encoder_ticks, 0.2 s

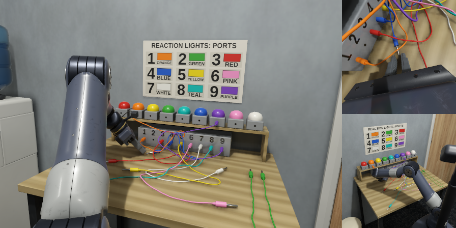R joints -28 50 59 -45 73 101, 642 141 843, 36 -57 -73, -84 -54 0, 15. Torso joints 340. Base. Camera -175 -219 1175, 94 28 -20, 29 -96 3
1728,2622,2724,1534,2876,3192,15,340,0,0,2048

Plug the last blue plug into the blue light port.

1746,2632,2714,1534,2868,3187,15,340,0,0,2048
